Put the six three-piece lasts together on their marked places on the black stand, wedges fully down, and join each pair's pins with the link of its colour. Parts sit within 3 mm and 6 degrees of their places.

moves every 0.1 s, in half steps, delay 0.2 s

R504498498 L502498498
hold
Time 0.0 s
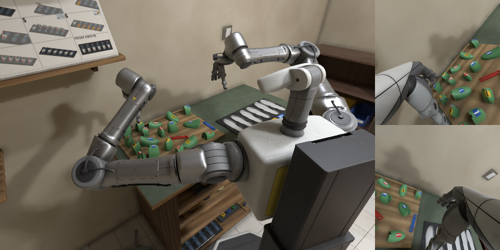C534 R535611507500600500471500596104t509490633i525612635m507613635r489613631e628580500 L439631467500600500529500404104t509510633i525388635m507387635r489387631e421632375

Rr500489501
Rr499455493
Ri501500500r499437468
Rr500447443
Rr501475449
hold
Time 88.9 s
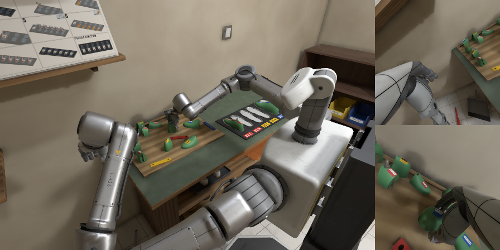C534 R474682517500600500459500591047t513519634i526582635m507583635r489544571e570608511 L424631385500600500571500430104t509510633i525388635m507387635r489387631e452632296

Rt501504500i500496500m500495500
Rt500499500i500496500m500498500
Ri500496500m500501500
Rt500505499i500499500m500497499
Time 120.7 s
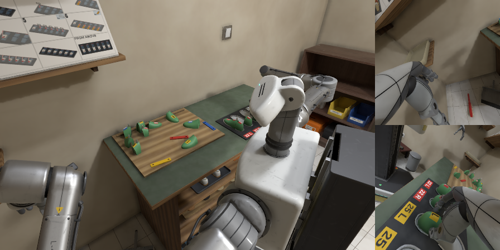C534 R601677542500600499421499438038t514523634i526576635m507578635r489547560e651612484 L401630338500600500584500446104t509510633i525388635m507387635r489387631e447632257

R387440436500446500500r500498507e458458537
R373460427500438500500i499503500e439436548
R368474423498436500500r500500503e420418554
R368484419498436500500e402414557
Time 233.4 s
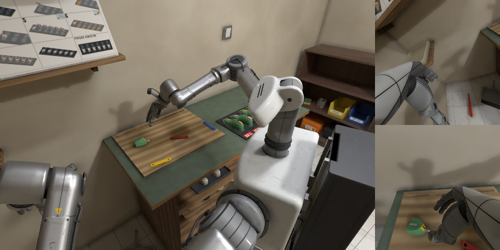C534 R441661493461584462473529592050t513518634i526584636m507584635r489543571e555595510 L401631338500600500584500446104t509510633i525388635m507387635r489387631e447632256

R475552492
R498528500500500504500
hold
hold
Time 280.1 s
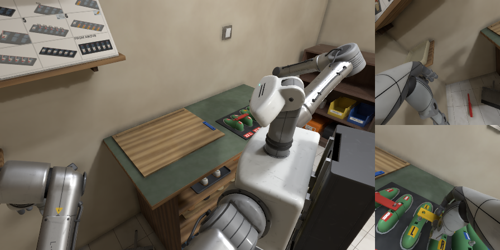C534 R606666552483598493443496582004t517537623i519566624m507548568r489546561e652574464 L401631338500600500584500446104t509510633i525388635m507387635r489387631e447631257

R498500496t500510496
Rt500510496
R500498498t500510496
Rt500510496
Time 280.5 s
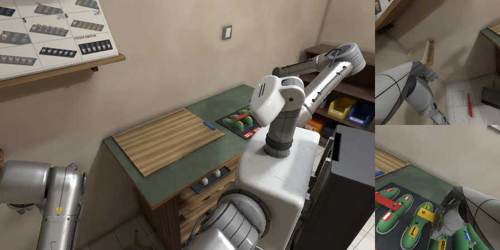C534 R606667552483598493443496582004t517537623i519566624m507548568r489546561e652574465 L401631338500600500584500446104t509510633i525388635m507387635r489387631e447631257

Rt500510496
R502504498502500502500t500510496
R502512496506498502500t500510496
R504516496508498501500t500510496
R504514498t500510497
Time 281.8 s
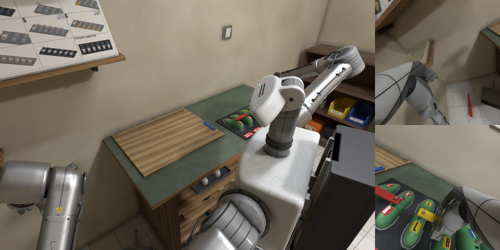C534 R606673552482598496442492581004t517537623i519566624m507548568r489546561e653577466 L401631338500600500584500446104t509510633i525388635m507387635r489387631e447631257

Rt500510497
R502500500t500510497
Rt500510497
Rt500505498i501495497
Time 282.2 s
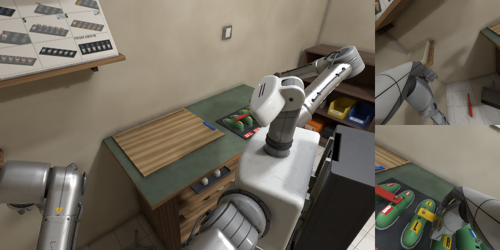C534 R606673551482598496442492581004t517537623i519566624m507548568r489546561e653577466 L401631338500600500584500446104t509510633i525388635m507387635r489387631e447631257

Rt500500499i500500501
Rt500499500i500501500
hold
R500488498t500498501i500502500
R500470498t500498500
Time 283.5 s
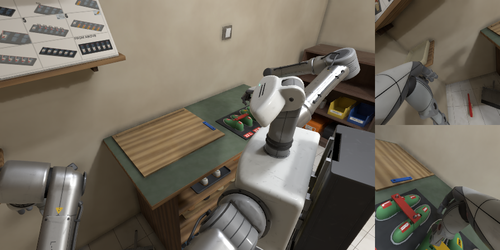C534 R585667545489599493414494551015t516528622i518573624m507547578r489544569e652580470 L401631338500600500584500446104t509510633i525388635m507387635r489387631e447631257

R348506449508416497500i500500499m500501501
R348514447508416499500
R360530452508424501500
R381548456506434502500
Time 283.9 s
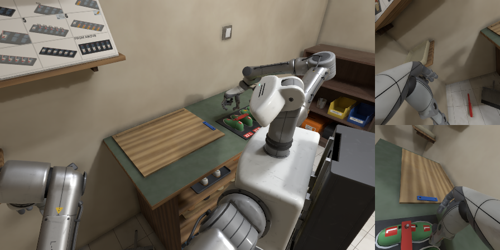C534 R554668534496600494400496493016t516528622i518573624m506547580r489544571e641588488 L401631338500600500584500446104t509510633i525388635m507387635r489387631e447631257

R414556468504452502500
R453554481502472502500
R483538491
R500518496500498502500
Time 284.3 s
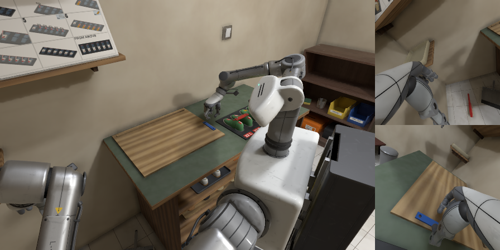C534 R528677526498600498415497447016t516528622i518574623m506547580r489544571e620595505 L401631338500600500584500446104t509510633i525388635m507387635r489387631e447631256

hold
hold
hold
hold
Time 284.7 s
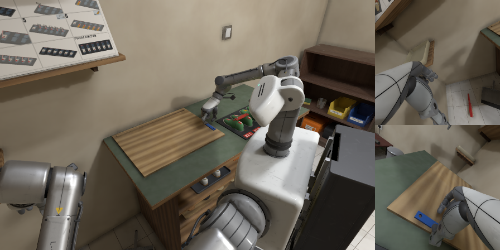C534 R526682525498600498418497443016t516528622i518574623m506547580r489544571e616597507 L401630338500600500584500446104t509510633i525388635m507387635r489387631e447631256

hold
hold
R502498500
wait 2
R502498498
R502500498t500501500i500499500
R502516498t500503499i500497499m500500499
R502532498502500500500t500501500i500499500m501500500
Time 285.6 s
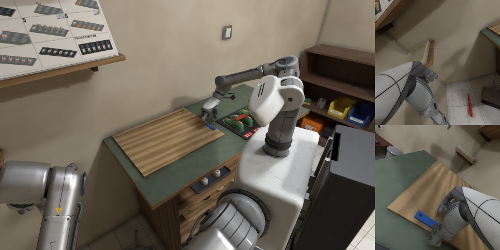C534 R526682525498600498418497443016t516528622i518574623m506547580r489544571e616597507 L401631338500600500584500446104t509510633i525388635m507387635r489387631e447631256

R502534500
R500524500m500500501
R502512498
hold
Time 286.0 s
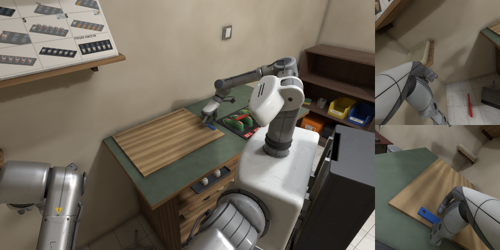C534 R526688525498600498418497443014t516529622i518573623m507547580r489544571e615598508 L401631338500600500584500446104t509510633i525388635m507387635r489387631e447631256

hold
Rt500499500
Rt500501500i500499500
Rt501504500i500496500
hold
Rt501504500i501496500
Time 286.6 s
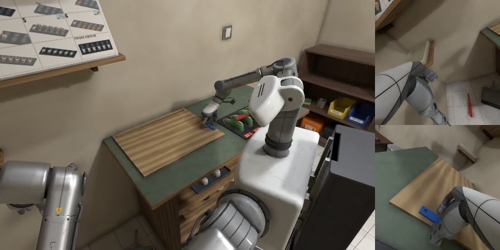C534 R527689525498600499418497443014t516529622i518573623m507547580r489544571e615599508 L401631338500600500584500446104t509510633i525388635m507387635r489387631e447631256

Rt501504500i501495500
Rt501504500
Rt501504500i500496500
Rt500502499i500498499
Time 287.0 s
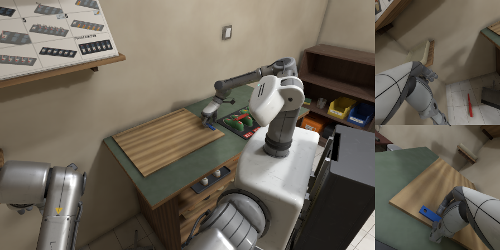C534 R526689525498600499418497443007t517534622i519568623m507547580r489544571e615599508 L401631338500600500584500446104t509510633i525388635m507387635r489387631e447631256

Rt500504499i500496498m500500497r500500498
R500494500r500500497
R500482500t500505499i500495498m500500496r500500497
R502464500t500505499i501495499m500500497r500500497
R508446501500502500500t500505498m500500497r500501497
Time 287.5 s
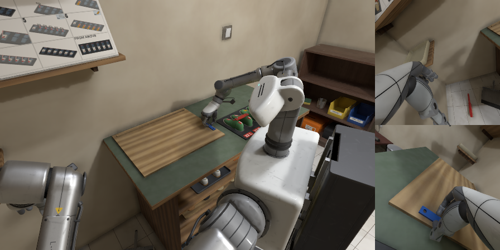C534 R526688525498600499418497443004t517536622i518566623m507547578r489544569e615599508 L401631338500600500584500446104t509510633i525388635m507387635r489387631e447631256

R533422512498512500500t500507498i501494498m500500497
R564406528496524500500t500508498i501492497m500500497r500501497
R599418543496538498500t500508497m500500497r500501497
R624442553494548496500t501509497i502490496m500500497
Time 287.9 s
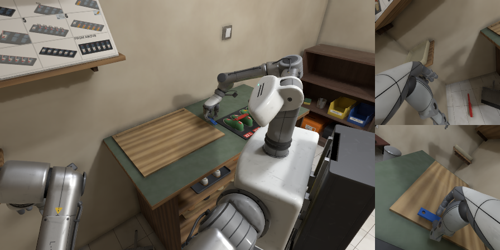C534 R531676527497600498415497448004t517536622i519566624m507547574r489545566e620595505 L401631338500600500584500446104t509510633i525388635m507387635r489387631e447631256

R637464561492554497500t501510496i502489495m500501497r500501498
R641478562492556499500t501511496r500501498e568484439
R641486564494556498500t501511496m500501498r500501498
R641492562494556500500t501511496
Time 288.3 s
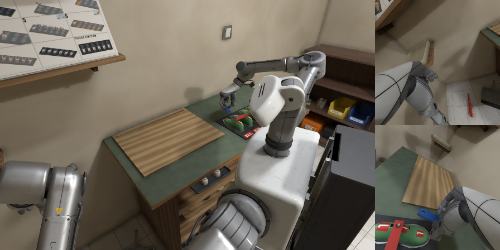C534 R556664539498600494402497481004t517536622i519565624m507548570r489546562e636588492 L401631338500600500584500446104t509510633i525388635m507387635r489387631e447631256

R643496562494556500500t501511496
R643498562494558500500t501511496m500500499r500500499
R645500564494558500500t501510497
R643500562494556500500t500510497e519508483
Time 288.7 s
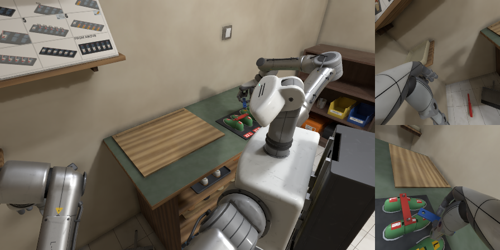C534 R585663552493599491403495522004t517537622i519565624m507549568r489547561e647586481 L401631338500600500584500446104t509510633i525388635m507387635r489387631e447631256

R643498562494556500500t500510496e523526486
R641500560496556502500t501511496e522532492
R634502559498552502500t501511496e514532499
R620504552498548502500t500511496e508532505
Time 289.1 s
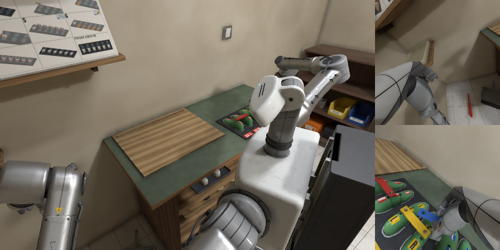C534 R615663565488599489420497559004t517536623i519565624m507548568r489547560e652588476 L401631338500600500584500446104t509510633i525388635m507387635r489387631e447631257

R587504538498536502500t500511496e503526508
R554504522500522500500t500511496
R525502510t500511496
Rt500511496
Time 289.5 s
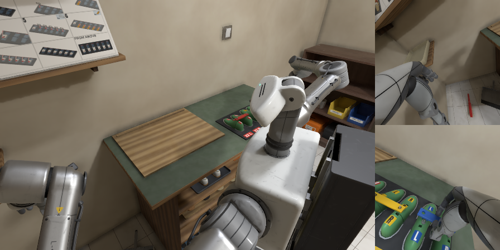C534 R637665575482598491441496581004t517536623i519565624m507548568r489547560e654594477 L401630339500600500584500446104t509510633i525388635m507387635r489387631e447631257

Rt500511496
Rt500511496
Rt500511496
Rt500511496
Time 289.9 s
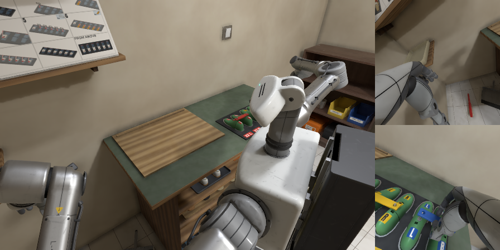C534 R639665576483598492443496582004t517536623i519565624m507548568r489547560e653595478 L401631338500600500584500446104t509510633i525388635m507387635r489387631e447631257

Rt500511496
R498496496t500511496
Rt500511496
Rt500511496
Rt500511496
Rt500511496
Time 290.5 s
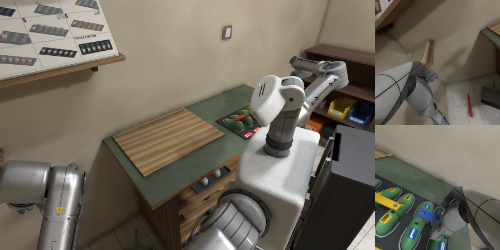C534 R638665575483598492443496582004t517536623i519565624m507548568r489547560e653595477 L401631338500600500584500446104t509510633i525388635m507387635r489387631e447631257

R502502498502500500500t500511496
R500512496508500501500t500511496
R500516494508500501500t500511496
R500512496t500511496
R502510498502500500500t500511496
R500512498t500511496
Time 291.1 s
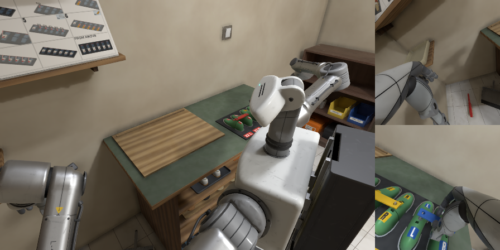C534 R638667575482598496443493582004t517536623i519565624m507548568r489547560e655596476 L401631338500600500584500446104t509510633i525388635m507387635r489387631e447631257

R500510498t500511496
R500510498t500511496
R502508498t500511496
R502506498t500511496
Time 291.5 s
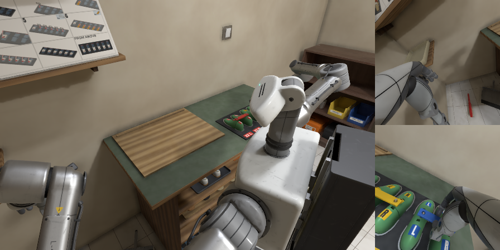C534 R638670575482598496443493582004t517536623i519565624m507548568r489547560e655597476 L401631338500600500584500446104t509510633i525388635m507387635r489387631e447631257

Rt500511496
Rt500511496
Rt500511496
Rt500511496
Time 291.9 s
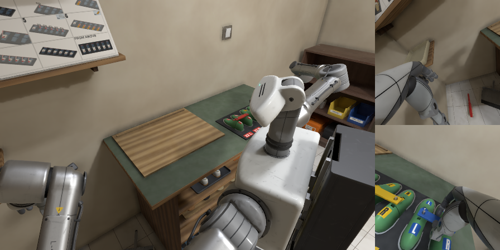C534 R638672575482598496443493582004t517536623i519565624m507548568r489547560e655597477 L401631338500600500584500446104t509510633i525388635m507387635r489387631e447631257

Rt500511496
R500500498t500506498i501494497
Rt500501500i500499500
Rt500499500i500501500e504508498
hold
R502488498t500498500i500502500e507508491
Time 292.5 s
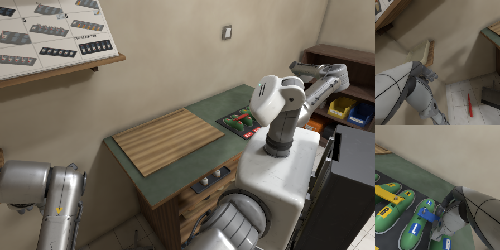C534 R638672575482598497443493582005t517536623i518566624m507548568r489547560e655597477 L401631338500600500584500446104t509510633i525388635m507387635r489387631e447631257

R502470498t500498500i500502500e505496492
R502440496t499495500i499505500m500499504r500499503
R504406494t499493500i499507500m500499506r500499505
R517386485t499490500i499509500m500500506r500499506
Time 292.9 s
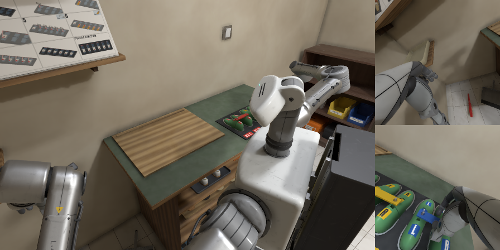C534 R638669575482598496443493582007t517534623i518567624m507548568r489547560e656598475 L401630339500600500584500446104t509510633i525388635m507387635r489387631e447631257

R536386473t499489499i499510499m500500507r500499506
R559414458t498489501i499511501m500500506r500499505
R580454444t498489505i499511505m500499505r500498504
R578488446t497489509i499511509r500499503
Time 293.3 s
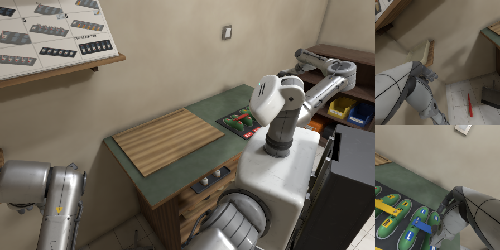C534 R642649573483598497443493582022t515524622i517577624m507548575r489545567e658593470 L401631338500600500584500446104t509510633i525388635m507387635r489387631e447631257

R559504460t498490509i500509509
R533506478t497489506i500510506
R515504489t498489503i500510503
R504500496t498489501i500511501
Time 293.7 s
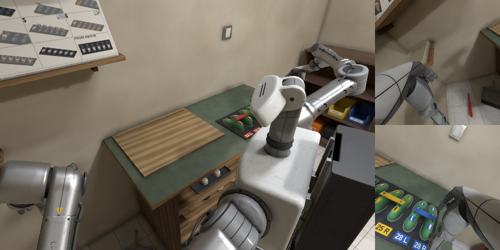C534 R656644563482598497443492582043t512510631i516592633m507547580r489544571e663593462 L401630338500600500584500446104t509510633i525388635m507387635r489387631e447631257

Rt498490500i500510500
Rt499491499i501509498
Rt499493499
hold
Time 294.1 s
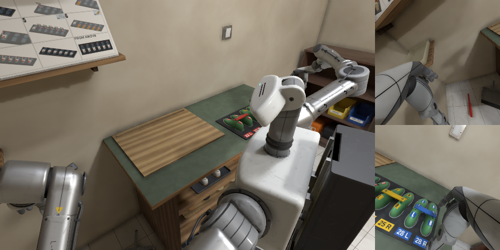C534 R658644562482598497443493582063t510497634i516607636m507547580r489544571e663594461 L401631338500600500584500446104t509510633i525388635m507387635r489387631e447631257

R502498496i500504499
R504498496
hold
hold
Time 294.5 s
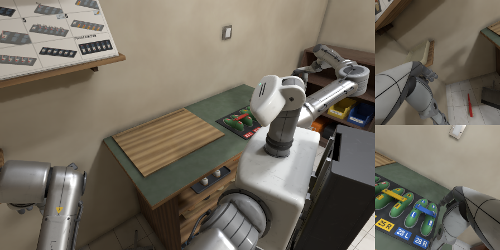C534 R658644562482598496443493582071t509490633i517608636m507547580r489544571e663594461 L401631339500600500584500446104t509510633i525388635m507387635r489387631e447631257

hold
hold
hold
hold
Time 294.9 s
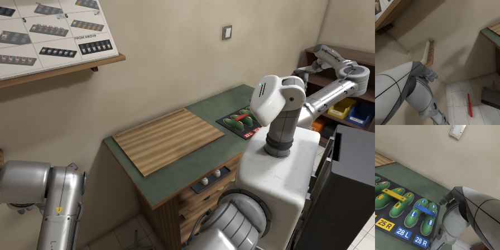C534 R658644562482598496443493582073t509490633i517612634m507547580r489544571e663594461 L401631338500600500584500446104t509510633i525388635m507387635r489387631e447631257

hold
hold
hold
hold
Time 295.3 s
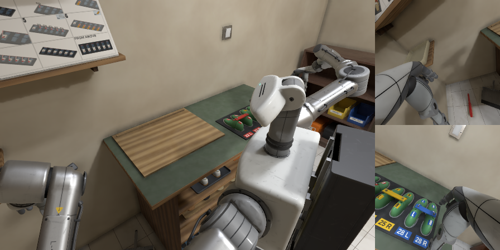C534 R658644562482598496443493582073t509490633i517612634m507547580r489544571e663594461 L401631338500600500584500446104t509510633i525388635m507387635r489387631e447631257

done
